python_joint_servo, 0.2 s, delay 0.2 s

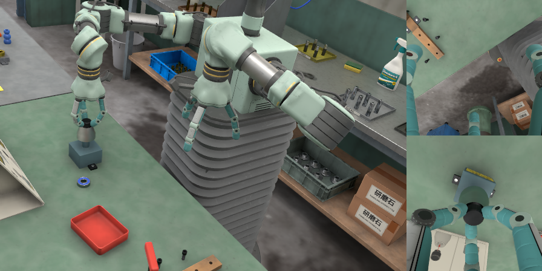R joints 93 22 -87 93 -126 116 125, 511 -72 145, 0 0 -100, 4 100 0, 22, tips 0 -19 146, 12 13 146, -19 5 146. L joints 119 58 -85 122 -111 134 -72, 357 277 300, 0 0 -100, 0 -100 0, 142, tips 0 82 147, 71 -41 147, -71 -41 147. Torso joints 336. Base. Camera 943 969 874, -54 -64 -54, -82 55 18
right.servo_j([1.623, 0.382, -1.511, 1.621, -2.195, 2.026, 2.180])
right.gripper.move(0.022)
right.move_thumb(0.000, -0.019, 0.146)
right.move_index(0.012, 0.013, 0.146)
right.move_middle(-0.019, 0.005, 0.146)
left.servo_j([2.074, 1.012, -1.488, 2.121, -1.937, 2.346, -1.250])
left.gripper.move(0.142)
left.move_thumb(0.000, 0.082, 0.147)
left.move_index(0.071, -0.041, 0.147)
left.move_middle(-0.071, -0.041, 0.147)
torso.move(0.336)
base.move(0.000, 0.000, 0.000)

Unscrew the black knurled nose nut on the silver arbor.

right.servo_j([1.712, 0.385, -1.642, 1.622, -2.044, 1.874, 1.188])
right.gripper.move(0.006)
right.move_thumb(0.000, 0.008, 0.130)
right.move_index(-0.015, -0.013, 0.120)
right.move_middle(0.017, -0.007, 0.121)
left.servo_j([2.074, 1.011, -1.488, 2.121, -1.937, 2.346, -1.249])
